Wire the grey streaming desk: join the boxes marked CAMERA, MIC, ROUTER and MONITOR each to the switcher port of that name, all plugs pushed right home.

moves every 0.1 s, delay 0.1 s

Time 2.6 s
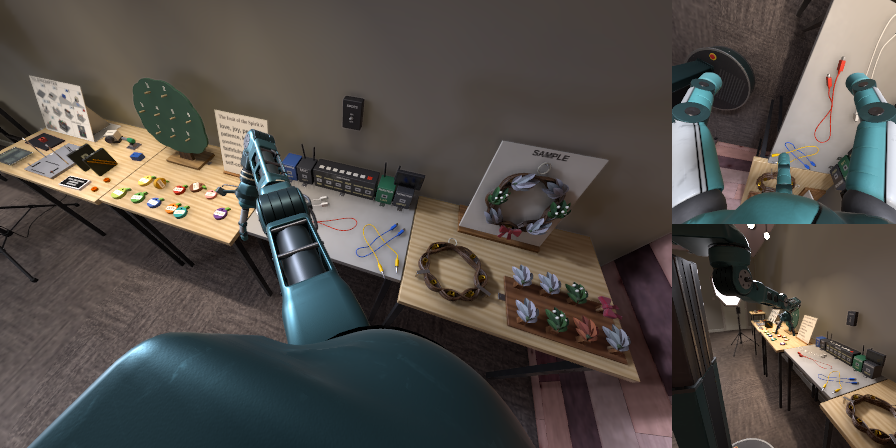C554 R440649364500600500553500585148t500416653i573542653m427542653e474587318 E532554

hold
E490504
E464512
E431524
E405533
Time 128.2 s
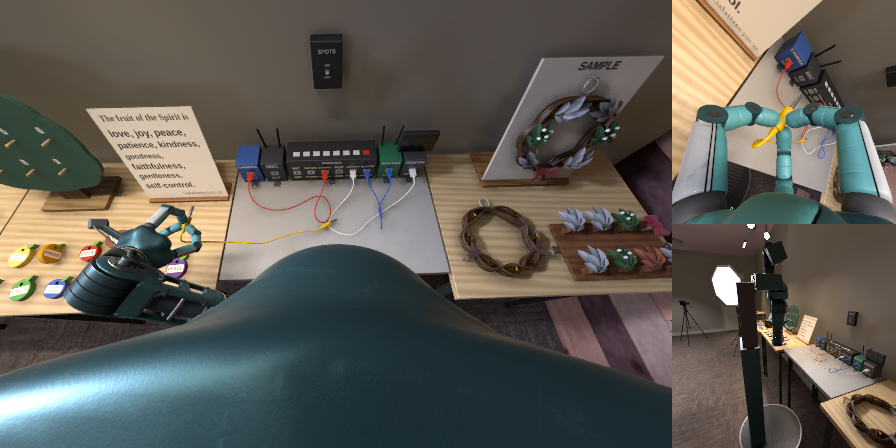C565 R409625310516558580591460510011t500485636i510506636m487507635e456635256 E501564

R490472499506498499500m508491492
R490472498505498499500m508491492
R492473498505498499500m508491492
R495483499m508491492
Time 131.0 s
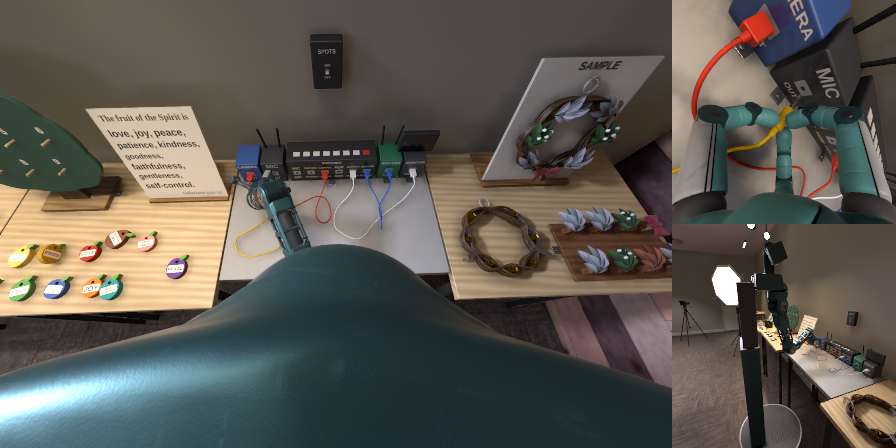C565 R444667366501566576587462532010t500485636i509505635m487507635e486642271 E501564

Rm508491492
Rm508491492
Rm508491492
R499500502501499500500m508491492
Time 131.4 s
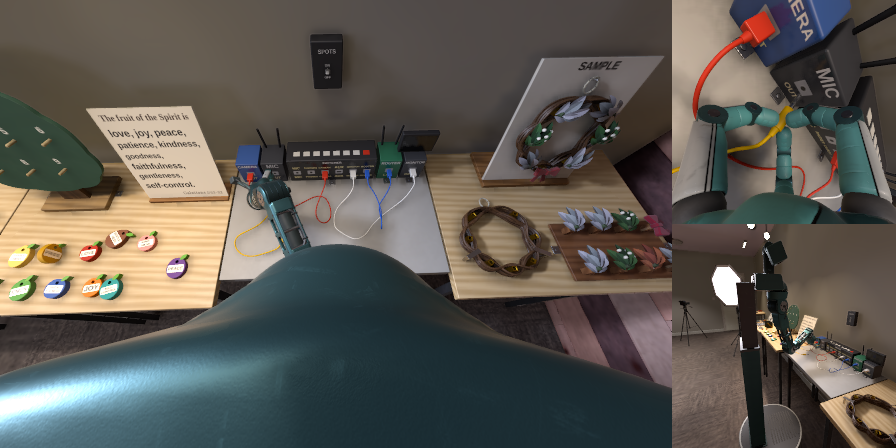C565 R444667366501565576587462532011t500485636i510506636m487507635e486642271 E501564

R498499506503498500500i500499500m508491492
R498500508503498500500m508491492
R500502507m508491492
R501503505m508491492
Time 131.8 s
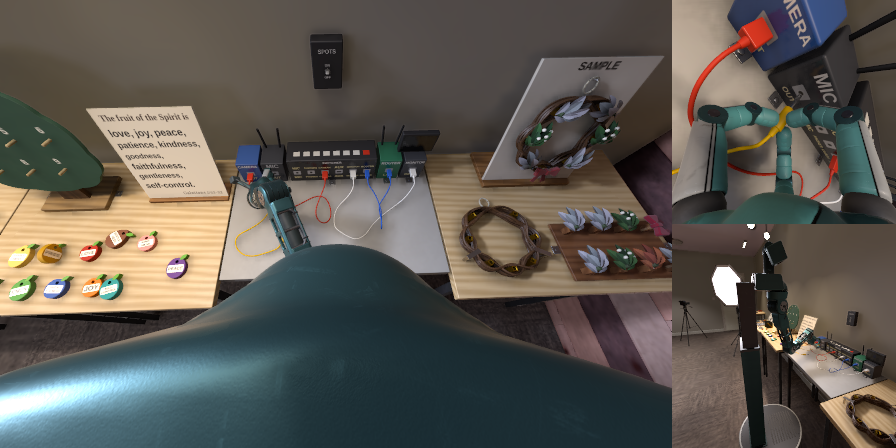C565 R444667368499563577586461532011t500485636i510506636m487507635e486642271 E501564

R501501504m508491492
R500499503m508491492
R500499503i499499499m508491492
R500500503t500505497i501500500m506493495
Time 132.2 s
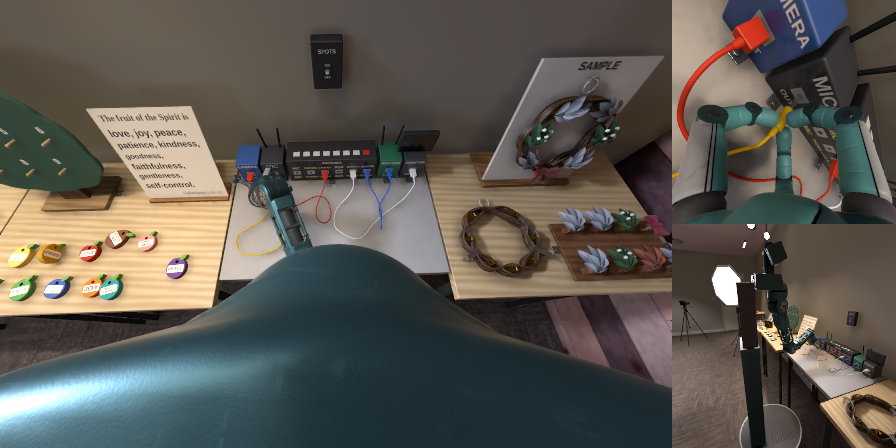C565 R444668370499563578586461532011t500485636i510506636m487507635e486641273 E501564

Rt500503499i499499498m504495497
Rt500504498i497499497m505494496
Rt500503498m505495496
Rm505495496
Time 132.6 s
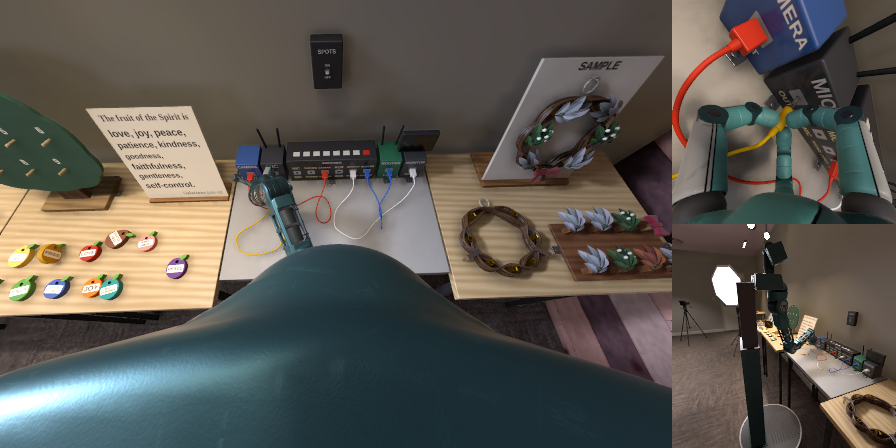C565 R444668371499563578586461532011t500485636i509505635m487507636e486641273 E501564

R499500501i501500500m504495496
R499500504t500504498i499500500m505494495
R499499507t500505497i498499499m507493494
R500499509t500503498i499500500m505495496
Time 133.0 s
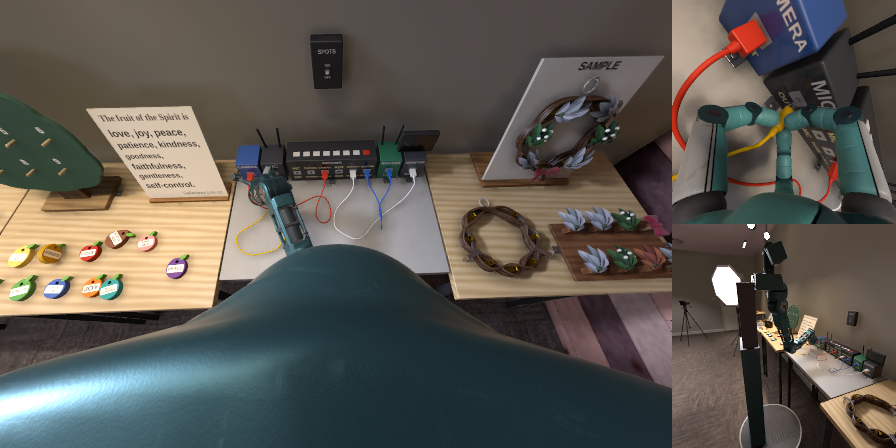C565 R444668372499563578586461532010t500485636i508505633m487507636e485641274 E501564

R500499507m505494496
Rt500504498i499500500m506493495
Rt500505497i498499498m507493493
Rt500506497i497498498m508492493
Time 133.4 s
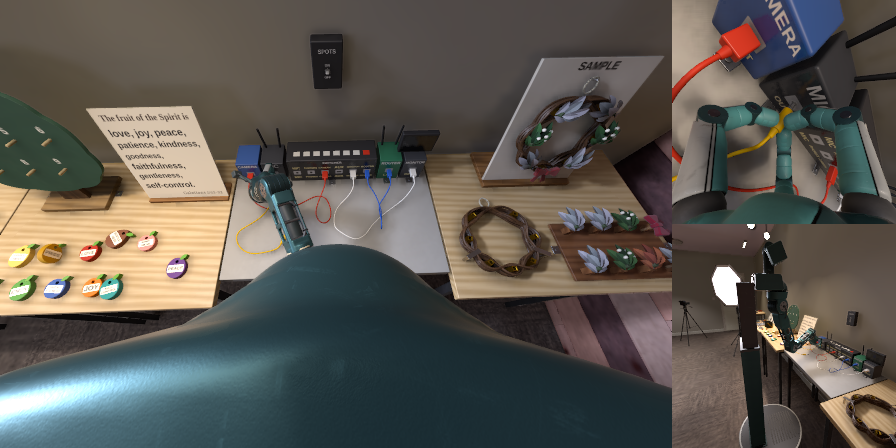C565 R444667373499563578586461532010t500485636i508504633m487507636e485640276 E501564

Rt500507496i495497497m509491492
Rt500503498i498499499m505495496
Rt500500499i501500501m501500500
Rt500499500i502501501m499500500
Rt500498500i503502501m498501500
R500502497502500500500t500498500i503502501m498501500
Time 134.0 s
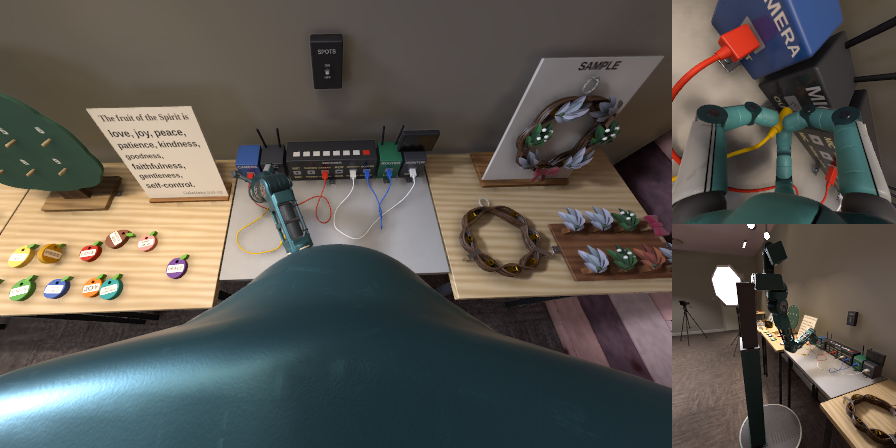C565 R444667374499563578586461532010t500484636i507504633m487508636e485640276 E501564

R500503492505499500500t500498500
R501504488507498500500
R501503487508498501500t500501500i502501500
R501503489507499500500t500501500i504502501
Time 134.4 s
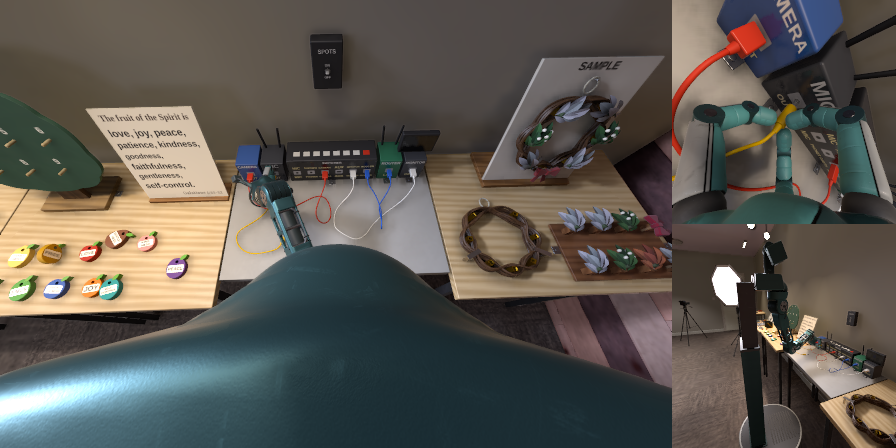C565 R444668371498558581586459531015t500482636i510506634m485509636e487642271 E501564

R500502494504500500500t500500501i505503502
hold
Ri503502502
Rm499500500
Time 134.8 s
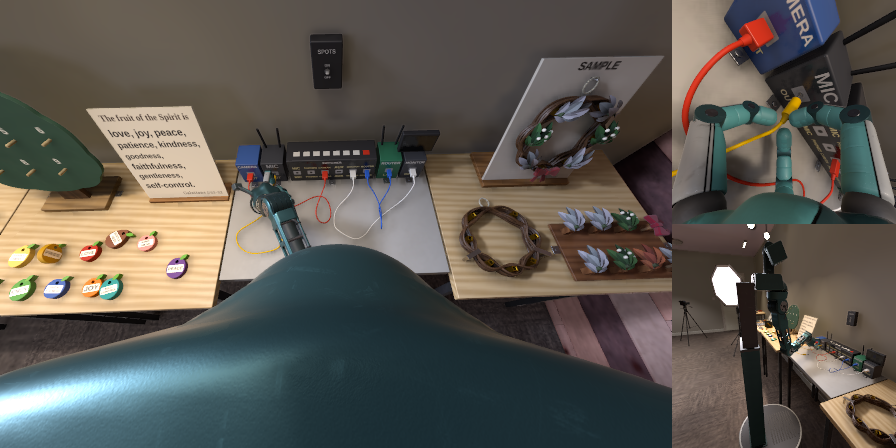C565 R444669368497553585586458529018t500482636i514508635m485509636e488644266 E501564

Rt500506500i497498501m504498500
R500500501
Ri496498500
Rt500505500i496498500m504498500
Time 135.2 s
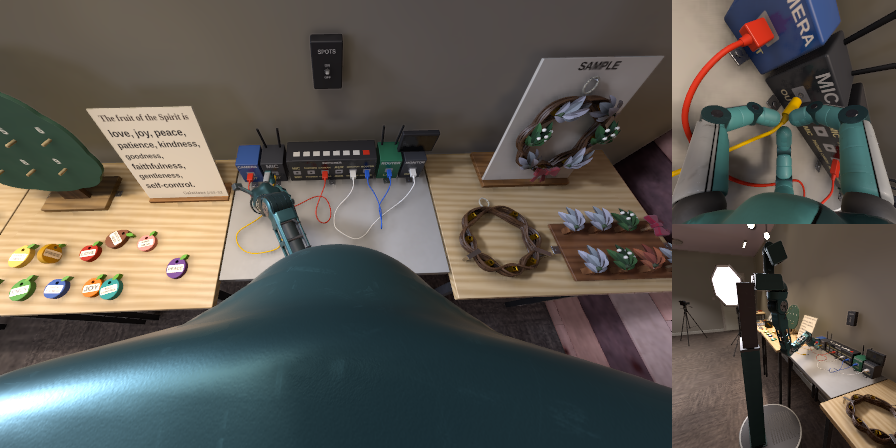C565 R444669369497553585586458529012t500487637i513507636m488507636e488644266 E501564

Rt500505500i496498500m504498500
Rt500505500i496498500m504498500
Rt500505499i500500501m501500500
Rt500504497i495497497m505497497
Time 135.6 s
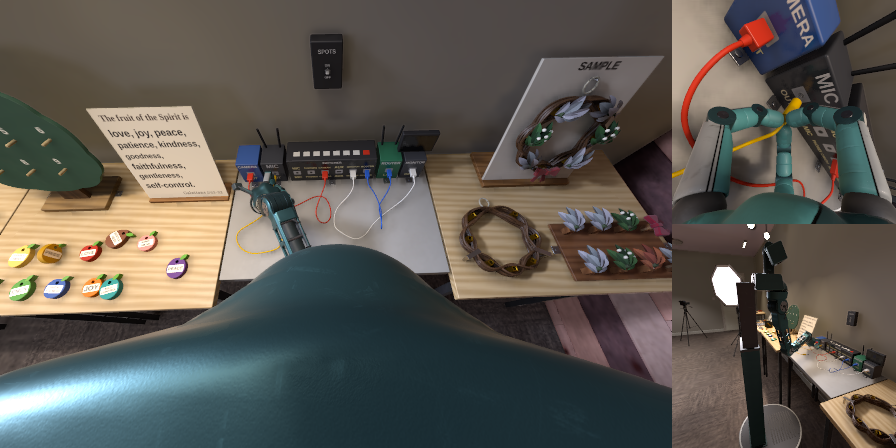C565 R444669369497553585586458529005t500490638i510506637m490506637e488644266 E501564

Rt500505496i494497496m506497496
R500499502
R500497503
R500497507
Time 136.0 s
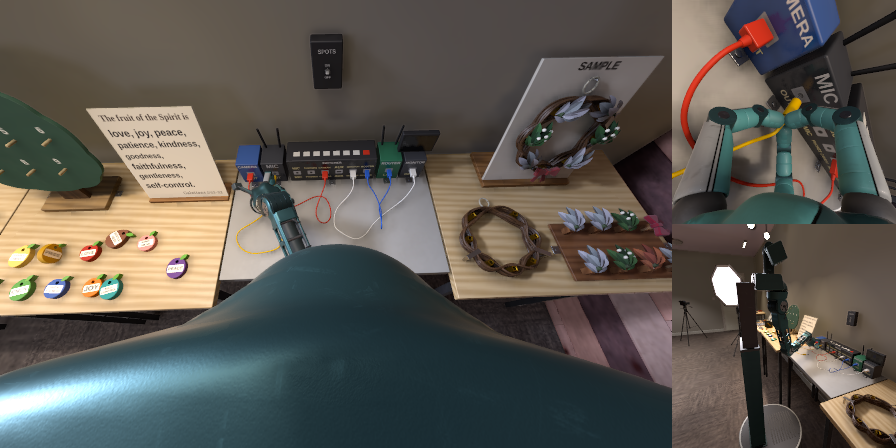C565 R444668369497553585586458529003t500491637i508505635m490506637e488644266 E501564

R500498510
R500499513
R500499514
R500499516
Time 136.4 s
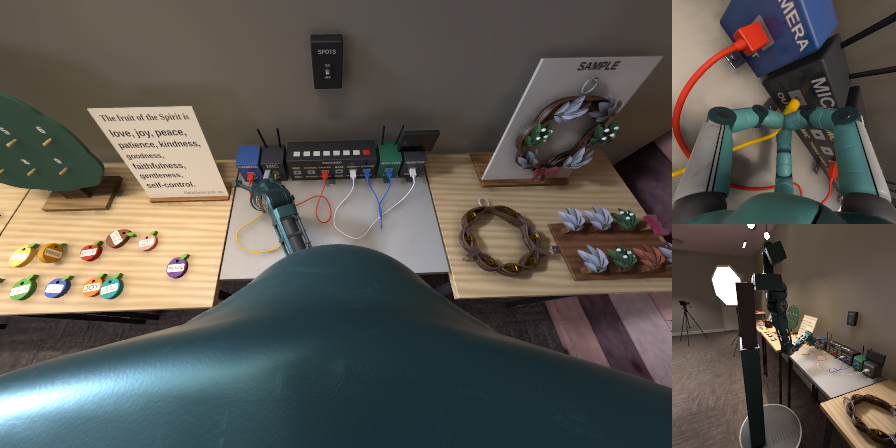C565 R444668371497553584586458529002t500491636i507504634m490506636e487643269 E501564

R501498515i497498499m507496496
R501498514
R501498514t500506496i496497498m508495495
R501498514
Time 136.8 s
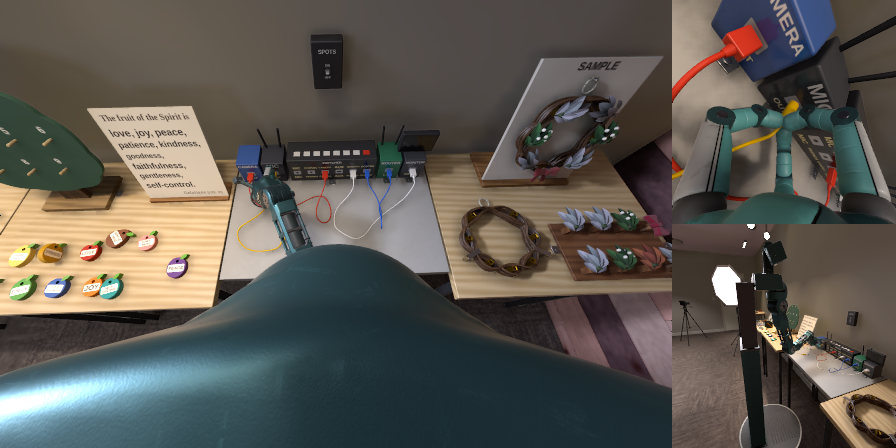C565 R444668374497554584586458530003t500490636i506504633m490506637e487642272 E501564

R501498514t500508496i495497498m510494494
R502498514i494497497m511494493
hold
Rt500509495i493496496m512493492
R501498510t500507496i495497497m510494493
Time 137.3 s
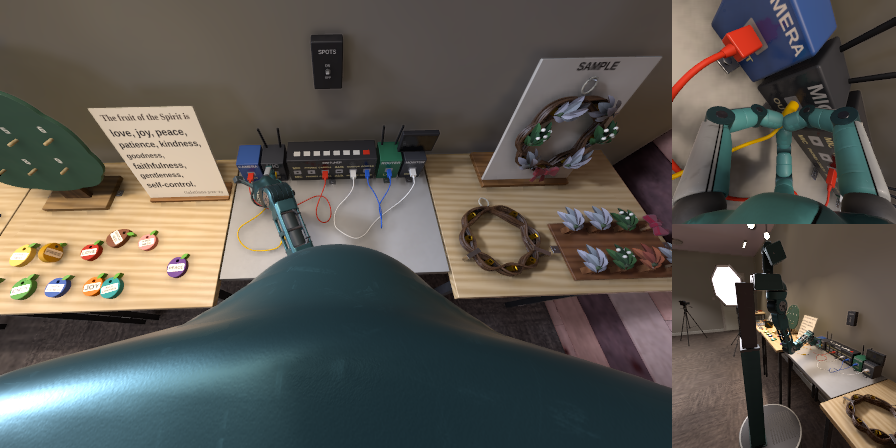C565 R444668375497554584586458530003t500490636i506504633m490506636e487642273 E501564

R501499503500500500500t500499498i502501500m502499497
R500500499t500490501i511506503m493504500
R500500499t500486501i514508503m490506500
Rt500486502m489506501
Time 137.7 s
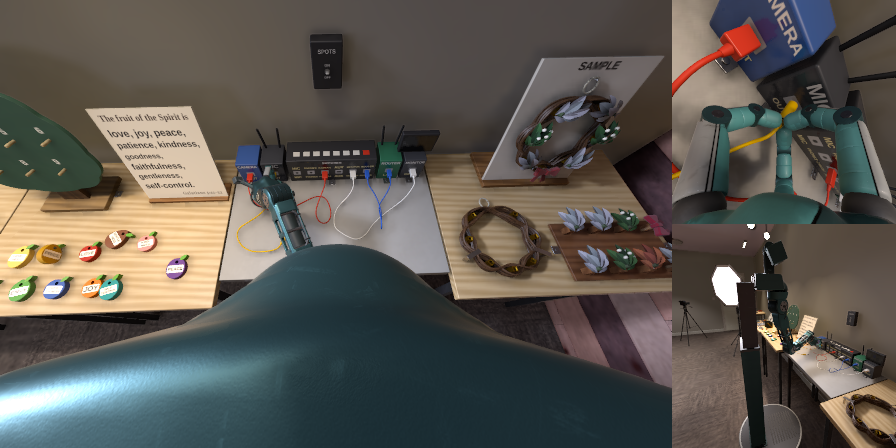C565 R444668373497554584586458530011t500485636i511506634m487507635e487642270 E501564

Rt500494500m494503501
hold
hold
R500498495t500501500
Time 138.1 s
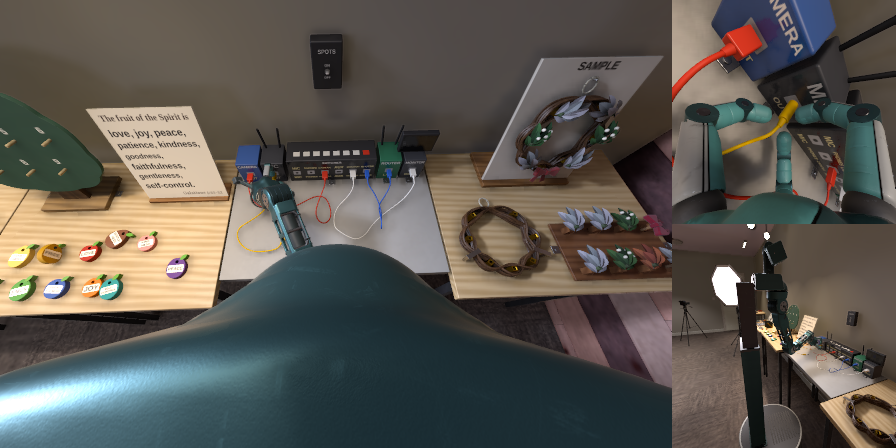C565 R444668373497554584586458530030t500476637i520512636m480512636e487642271 E501564

R500492486
R501481480
R501469480
R501471485
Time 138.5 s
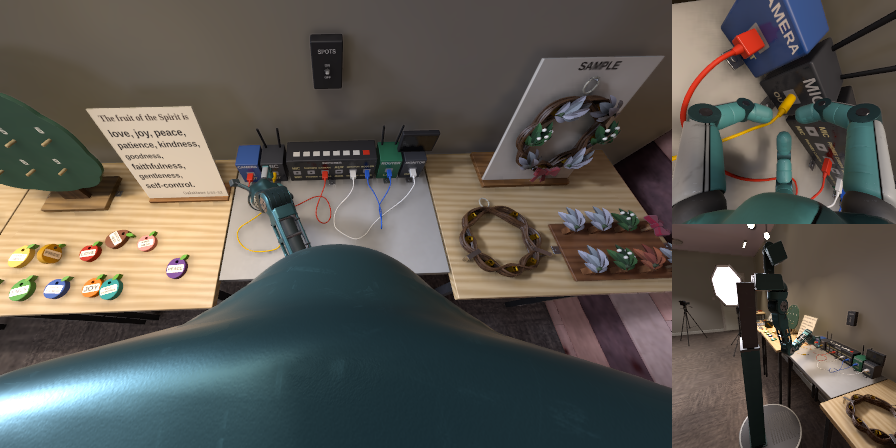C565 R444662367497554584586458530030t500477637i520512636m480512637e488643268 E501564

R500484494
hold
R500500501
hold
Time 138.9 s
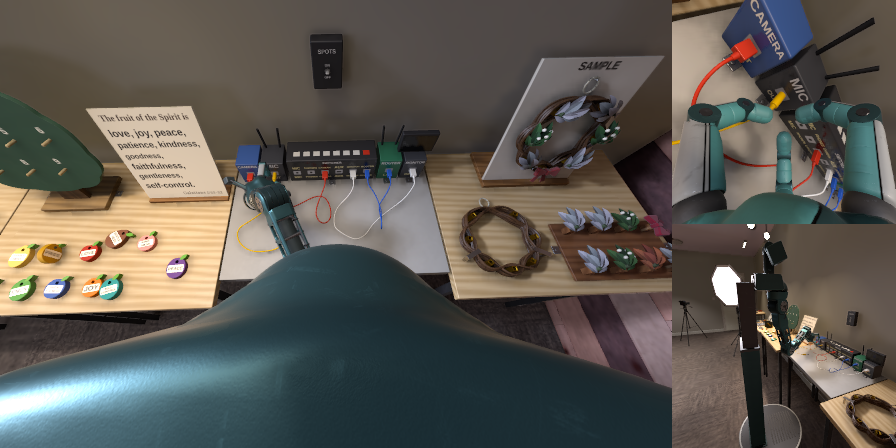C565 R444657365497554584586458530030t500477637i520512636m480512637e488643267 E501564

R502500492498503501500t500499500i501501500m499500500
R506501480495509502500
R509502470492513503500
R511503466491515503500
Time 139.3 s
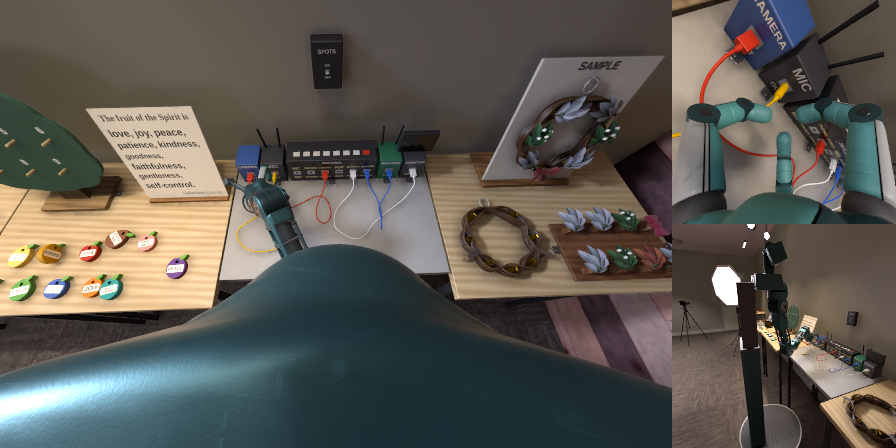C565 R446657359503558581589461525032t500476637i521512636m479512637e488644265 E501564

R511504467490515503500
R511508468490515502500
R511511468491515502500
R511513468491515502500
